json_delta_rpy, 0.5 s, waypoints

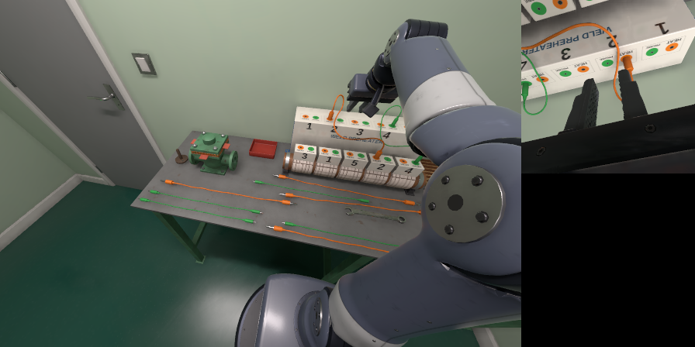R 575 -12 1191, 58 4 -82, -6 100 0, 25. Base. Head 12 48. Camera 17 170 1453, 65 14 -74, 21 -98 0

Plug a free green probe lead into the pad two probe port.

{"arm": {"position": {"x": -103.2, "y": -63.4, "z": 12.9}, "rotation": {"roll": -1.4, "pitch": 22.8, "yaw": 25.3}}, "base": {"forward": 0.1, "left": 0.0, "turn_left": 0.0}}
